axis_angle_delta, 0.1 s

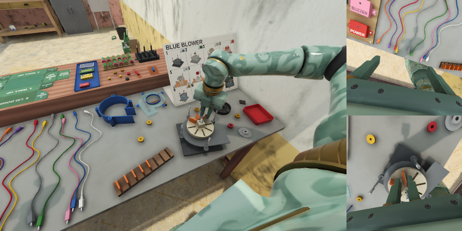R 407 -354 120, 0 0 -100, -90 -43 0, 16. L 448 347 292, 0 0 -100, 0 -100 0, 110. Base. Head -31 47. Camera 145 -41 526, 58 -35 -73, -51 -86 0

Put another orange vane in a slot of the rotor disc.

right position: -0.3 2.5 3.6; rotation: 0.00 0.00 1.00 6.5
left position: 0.0 0.0 0.0
base: 0.0 0.0 0.0
head: 0.1 0.0
